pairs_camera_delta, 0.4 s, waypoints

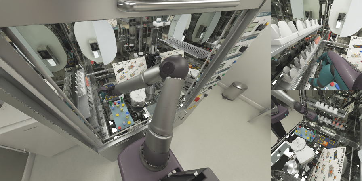R -284 60 715, -53 70 48, -46 -71 54, 39, tips 15 9 124, 15 84 125, 6 44 74, -10 40 66, -21 39 60. Base. Camera 784, 0 -70 -72

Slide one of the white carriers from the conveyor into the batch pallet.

position x=-2 y=+16 z=-52 rotation rx=-2.3 ry=-5.2 rz=+4.2 grip=-1 thumb thumb_x=+0 thumb_y=+0 thumb_z=+0 index index_x=+0 index_y=+0 index_z=+0 middle middle_x=+0 middle_y=+0 middle_z=-1 ring ring_x=+0 ring_y=+0 ring_z=+0 little little_x=+0 little_y=+0 little_z=+0 | base forward=+0 left=+0 turn_left=+0.0
